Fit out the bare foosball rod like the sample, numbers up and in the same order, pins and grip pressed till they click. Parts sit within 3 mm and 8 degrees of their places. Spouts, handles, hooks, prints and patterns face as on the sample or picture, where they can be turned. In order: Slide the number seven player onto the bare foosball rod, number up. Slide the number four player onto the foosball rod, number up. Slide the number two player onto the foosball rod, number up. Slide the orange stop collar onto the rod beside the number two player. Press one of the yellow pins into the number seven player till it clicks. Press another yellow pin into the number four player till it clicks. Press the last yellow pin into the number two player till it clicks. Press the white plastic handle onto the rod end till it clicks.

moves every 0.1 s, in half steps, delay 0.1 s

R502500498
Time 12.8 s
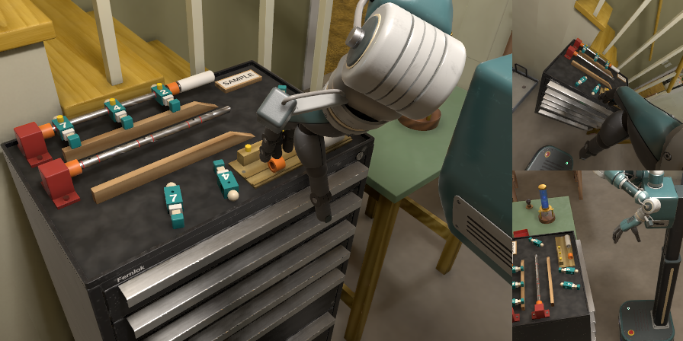C540 R511596359500600500452500588096t515488623i521606624m504606625r487607622l472604602e553527411

Rm500498500
Ri498500500m500481499r500489501l500498501
Ri496500500m500456485r500458494l502476507
Ri495500500m502445462r502437467l506446496
Rm502459456r503450448l507439468
Ri498500500m502483469r502477457l505462455
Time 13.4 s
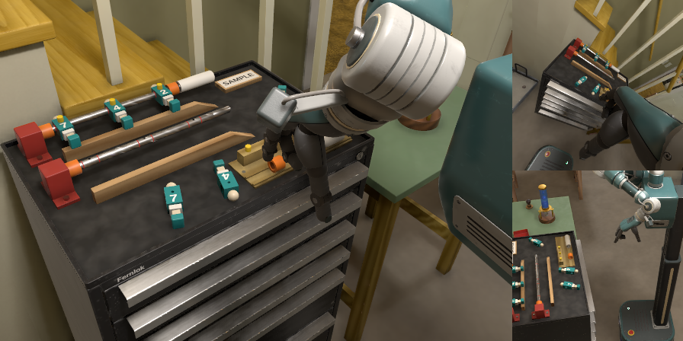C540 R511596359500600500452500588076t515488623i517605624m505552599r488550602l476562605e553527411

Rl501489465
Rm500499494l500500486
Rm500500496r500500498l500502495
R502494498r500500498l500501497
R502480498r500500498e500482500
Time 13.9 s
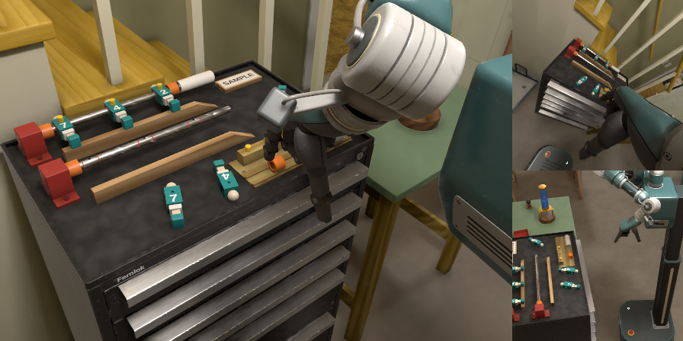C540 R511596359500600500452500588072t515488623i515605624m506544575r490539570l478539562e553527411

R502462498r500500498e500464500
R500454498l501500499e500456500
R500456498e500458500
R502466498r500501499e498460500
R502482498
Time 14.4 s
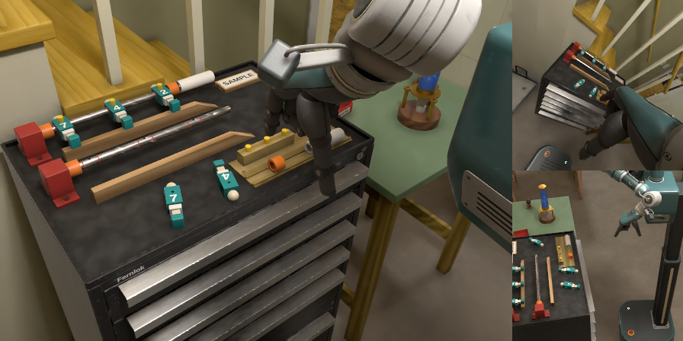C540 R511585359500600500452500588072t515488623i515605624m506544575r490539567l479539560e553516411

Rr500501499
hold
hold
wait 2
B501501506
B502504519
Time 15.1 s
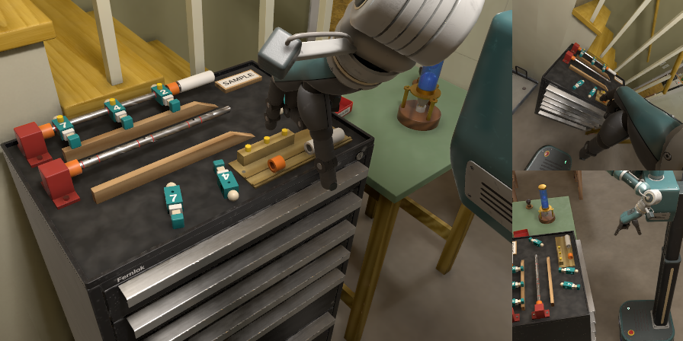C540 R511584359500600500452500588072t515488623i515605624m506544575r490540566l479539560e552515411

B504507536
B506510551
B507512561
B507513567
B507513568
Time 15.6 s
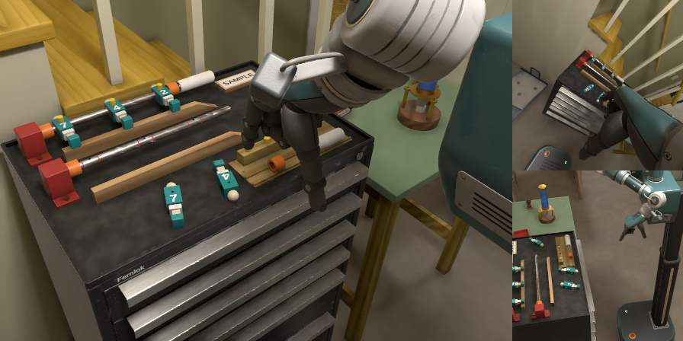C540 R504584346500600500438500578072t515488623i515605624m506544575r490540566l479539560e534515403

B507512565
B506510556
B505508544
B503506529
B501503513
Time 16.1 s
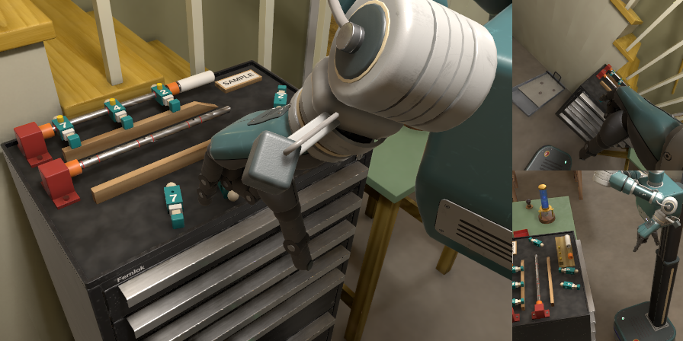C540 R498584329501600500423500564072t515488623i515605624m506544575r490540566l479539560e518515392

hold
hold
hold
hold
hold
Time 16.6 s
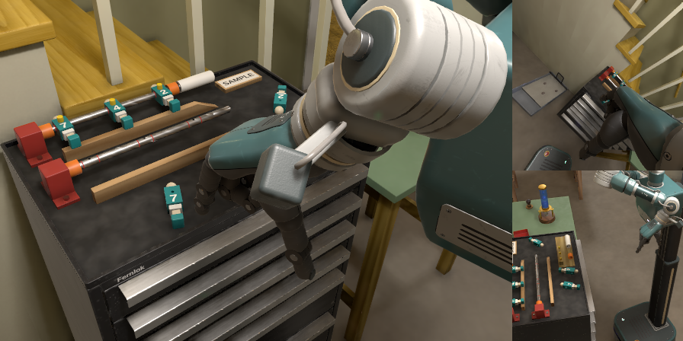C540 R498584327500600500422500563072t515488623i515605624m506544575r490540566l479539560e517515391

hold
hold
hold
hold
R502498498500498500500
R499496496498496500500
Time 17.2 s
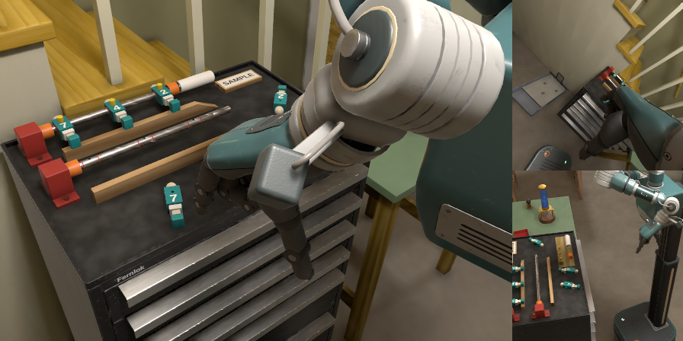C540 R498584327501600500422500562072t515488623i515605624m506544575r490540566l479539560e517515391

R495494493495490497500e495514517
R491490492493484496500e491524527
R487486493491478496500e489532535
R483482493489474496500e488540540
R477478493488470498500e487548546
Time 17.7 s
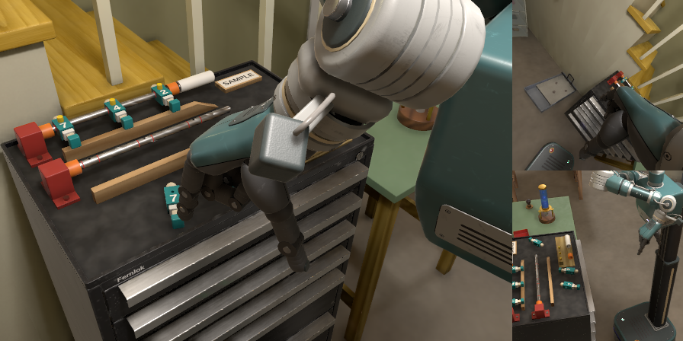C540 R495582325504600494414507550072t515488623i515605624m506544575r490540566l479539560e515520396

R470474498488466500500e488558551
R465474503485464503500e491568557
R458474514486464507500e494576560
R452476527488464510500e498588561
R445480540489466514500e504598560
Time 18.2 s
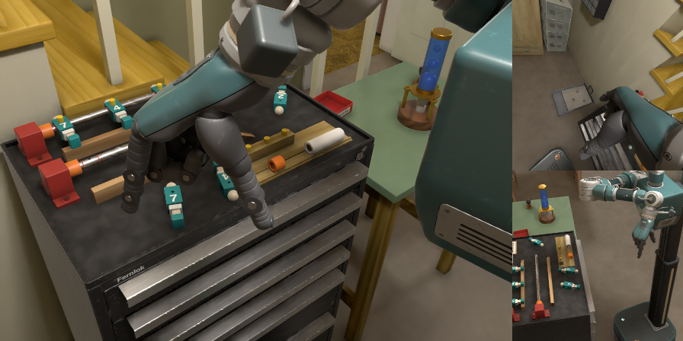C540 R485575326506598484402509519072t515488623i515606624m506544575r490540566l479539560e512536410

R440488553493470517500e511606557
R438498567498474520500
R437512581502478521500e527616548
R438524596506482522500e533640537
R442542607512486521500e543634529
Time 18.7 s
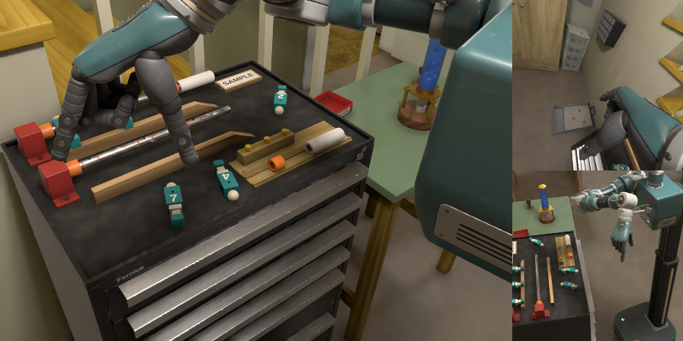C540 R467574344495598480400493493072t515488623i515606624m506544575r490540566l479539560e516563425

R449554614518490520500e553616529
R463570617524494515500e559610522
R472578619526496511500e564602515
R485586617529496508500e567594509
R496590613532498504500e569586503
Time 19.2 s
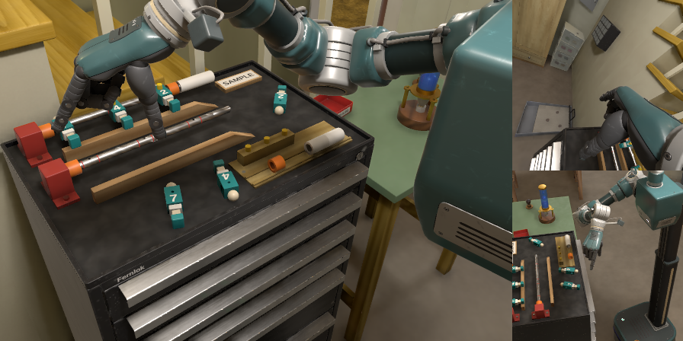C540 R455591377482598498403482483072t515488623i515606624m506544575r490540566l479539560e530595431

R508590605533498500500e567574499
R515586597531498496500e564562496
R522578586530498494500e558552495
R524570572526498493500e550542494
R523558558524498492500e544534494
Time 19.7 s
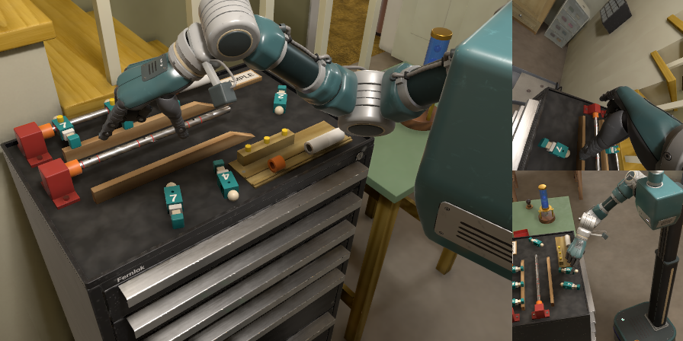C540 R459616407484595526403490476072t515488623i515606624m506544575r490540566l479539560e551617431

R522546545520498494500e534524494
R517534530513500494500e525516497
R511520516509500496500e515510499
R505508505
hold
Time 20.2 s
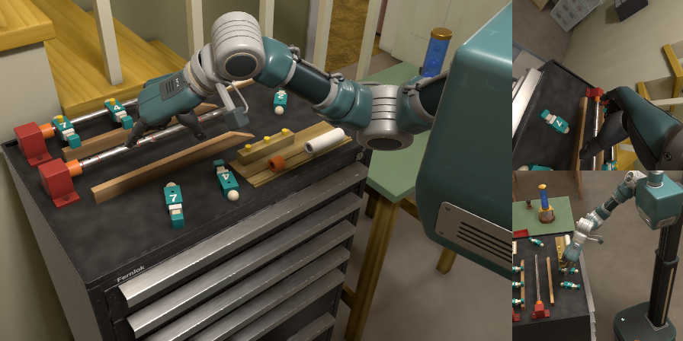C540 R463624416488592537403497475072t515488623i515606624m506544575r490540566l479539560e557621430

hold
R501498496
hold
R501498496
R501498494
hold
R501498494
hold
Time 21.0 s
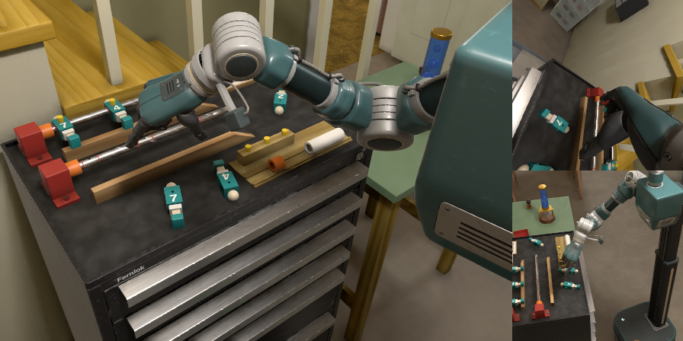C540 R463624416488592537403497475072t515488623i515606624m506544575r490540566l479539560e557621430

hold
R500510498t500504501i500497501
R500522498t500509502i500491502
R500540498502500500500t500511501i500489501
R500556498t500513500i500488500
R502574498504500501500t500510500i500489500
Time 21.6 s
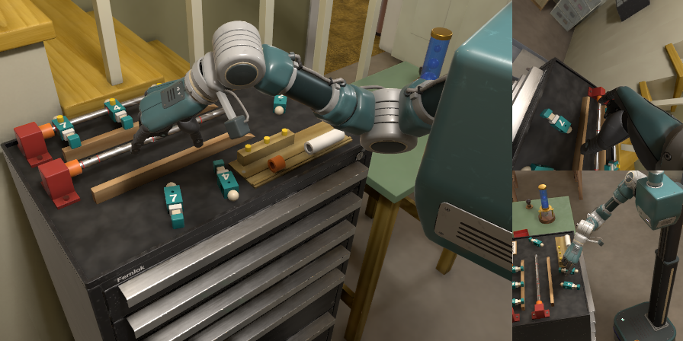C540 R463630416488592537403497475056t515498625i516595626m506544575r490540566l479539560e561624429

R502582498t500511500i500489500
R502576498504500501500t500506500i500494500
R500564498t500505500i500496500
R500546498502500500500t500499500i500499500
R500528498t500506500i500492500m500500499r500500499l500500499
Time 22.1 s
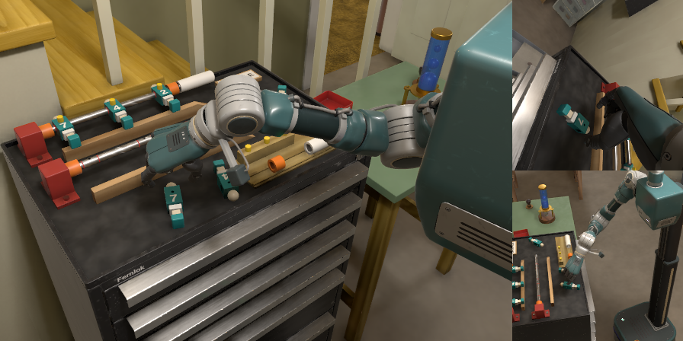C540 R463648416487591539403498475039t515510625i516583625m506544575r490540566l479539560e568628426

R500512498t500501500i500499500l500499500
Rt500504500i500496500
Rt500499500i500503500
R501500496
Rt500499500l500501500
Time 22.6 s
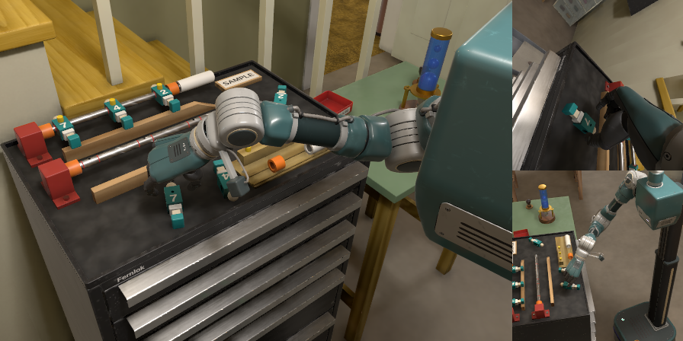C540 R463652416487591540403498475034t515513625i516580625m506544574r490540566l479538560e569629425

hold
R500504498t500505500i500495500
R500516498
R500526498t500505500r500500501
R500530498t500504500i500495500
R500530498t500504500i500495500
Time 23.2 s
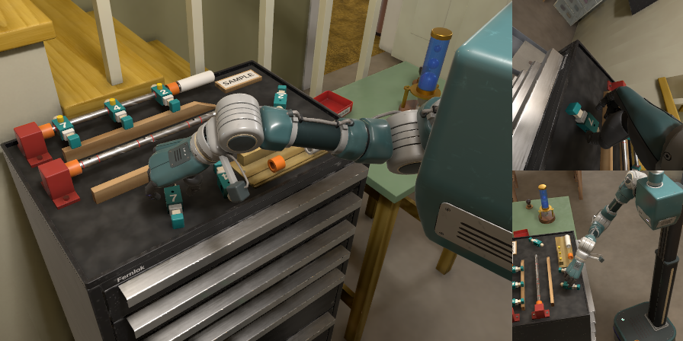C540 R463656416488591540403498475029t515516625i516577625m506544574r490540566l478539560e570630424

R500526498t500504500i500495500
R500518498t499505500i499495500m500500501
Rt499505500i499495500
Rt500505500i500495500
Rt500505500i500494500
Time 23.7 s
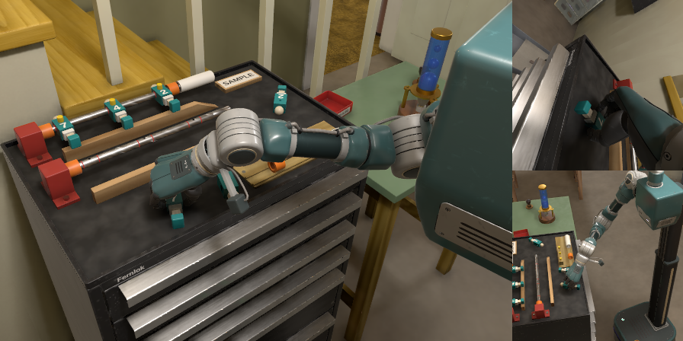C540 R463661417487591540403498475018t515523625i515569626m506544574r490540566l478539560e571631423

Rt500506500i500494500
Rt500504499i500496499r500500499
Rt501510497i501491497m500500498r500500498l501500498
Rt502516495i503485495m500500497r500500497
Rt502517495i503484495m500500497r500500497l501500497
Ri502484495m500500497r500500497
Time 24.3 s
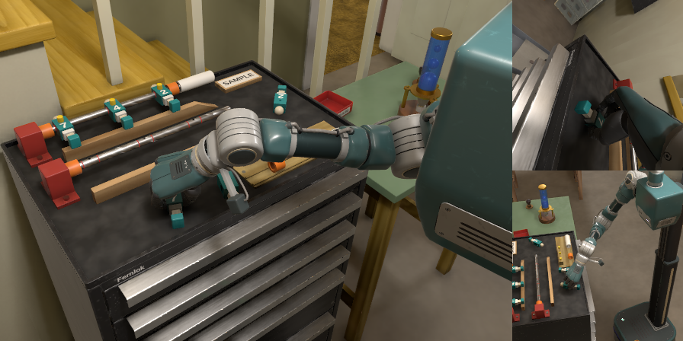C540 R463661417487591540403498475014t515526624i515566625m506544573r490540565l479539558e571631423

Rt501516496m500500497r500500497l500500498
R501494496m500500497r500500497l500500498
R501482496m500500497r500500497l500500498
R500462500
R503442505502498500500m500500497r500501497l500501498
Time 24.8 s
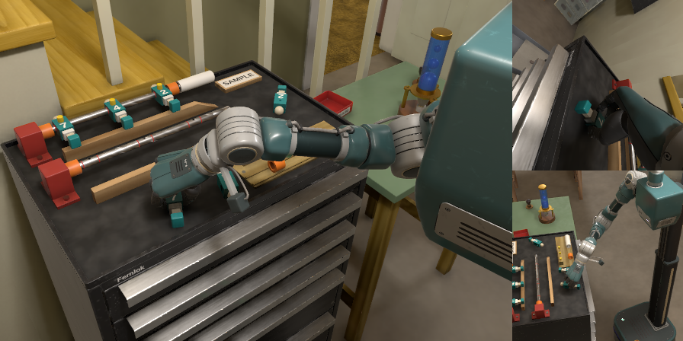C540 R463659417487591540403498475013t515527624i515566625m506544568r490540560l479540554e570630424

R512434521500496500500
R524442545500492500500m500500497l500501498
R533460568498488500500
R539480581498488500500m500501498r500501499l500501498
R544494588500486498500
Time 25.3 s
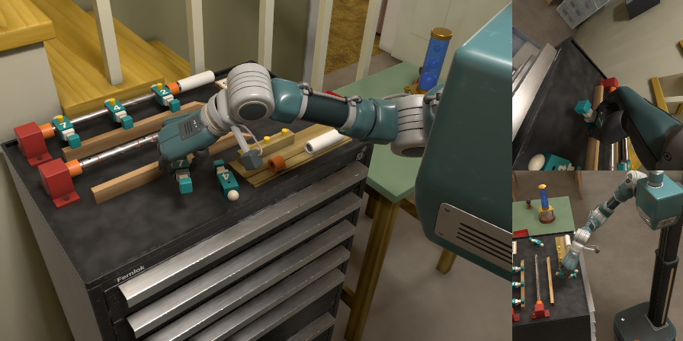C540 R469645429485591538405497468013t515527624i515566625m506544564r490541557l478541552e577623436

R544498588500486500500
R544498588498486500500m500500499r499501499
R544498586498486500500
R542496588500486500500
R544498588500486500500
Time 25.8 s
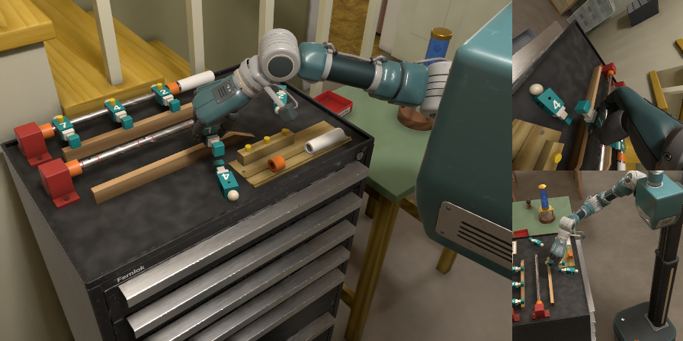C540 R481645453480591535410498456014t515527624i515566625m506545562r490542556l478542551e592612448

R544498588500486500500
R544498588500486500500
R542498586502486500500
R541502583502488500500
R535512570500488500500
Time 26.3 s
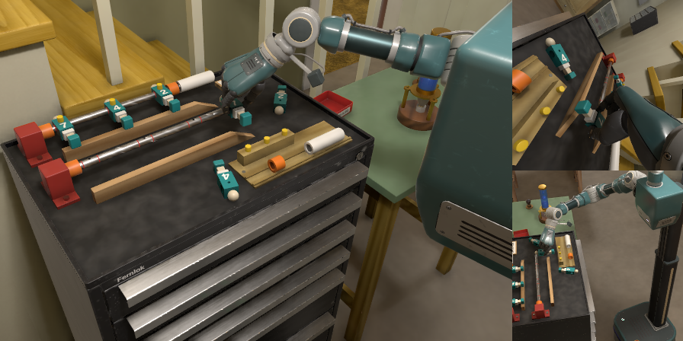C540 R491645476476591533416497445014t515527624i515566625m506545562r490542556l478542551e599605452

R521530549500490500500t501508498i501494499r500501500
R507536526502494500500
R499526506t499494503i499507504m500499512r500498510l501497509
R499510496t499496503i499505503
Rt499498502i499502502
